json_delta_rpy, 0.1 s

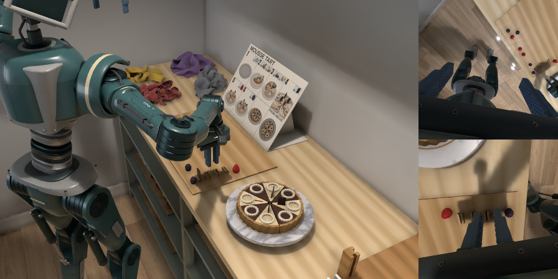R 203 -467 114, -1 -2 -100, -87 50 1, 19. L 352 -18 520, 0 0 -100, 0 -100 0, 110. Base. Camera -751 -914 928, 74 36 -57, 43 -90 0

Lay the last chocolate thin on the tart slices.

{"right": {"position": {"x": 3.6, "y": 17.1, "z": -8.1}, "rotation": {"roll": 0.0, "pitch": 0.0, "yaw": -3.2}}}
